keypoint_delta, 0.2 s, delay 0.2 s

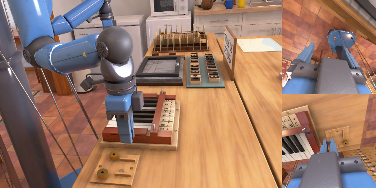R -63 339 481, 0 100 -1, -20 -1 -98, 11. L -186 284 1236, 0 100 0, 17 0 -99, 94. Base. Camera 1294, -4 43 90, 100 9 0

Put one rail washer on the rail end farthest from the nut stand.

R532484582499500497501500505 L500500500 B500500500
